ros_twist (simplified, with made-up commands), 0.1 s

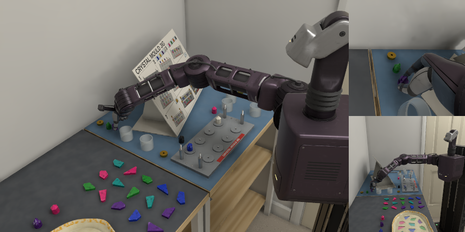R 672 -340 33, 28 8 -96, 28 -96 0, 7, tips 13 24 104, 13 51 106, 5 37 53, -8 34 48, -18 34 43. Base. Camera 256 618 759, 15 -81 -57, -99 -15 -6

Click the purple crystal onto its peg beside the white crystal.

twist: {linear: {x: -0.012, y: 0.016, z: 0.120}, angular: {x: 0.00, y: 0.00, z: 0.58}}
gripper: {position: 0.000}
thumb: {thumb_x: 0.000, thumb_y: 0.000, thumb_z: 0.000}
index: {index_x: 0.000, index_y: 0.000, index_z: 0.000}
middle: {middle_x: 0.000, middle_y: 0.000, middle_z: 0.000}
ring: {ring_x: 0.000, ring_y: 0.000, ring_z: 0.000}
little: {little_x: 0.000, little_y: 0.000, little_z: 0.000}
cmd_vel: {linear: {x: 0.000, y: 0.000}, angular: {z: 0.00}}
